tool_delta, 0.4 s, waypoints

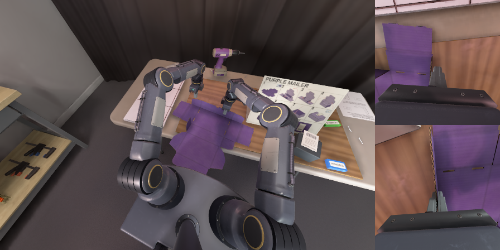R 250 703 533, -2 100 -3, -46 -4 -89, 2. L 56 673 653, 0 100 -1, 45 1 89, 0. Base. Camera 761, 0 85 53, 100 0 0

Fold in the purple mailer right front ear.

R500500504500500501498 L501501515499500501501 B500500500
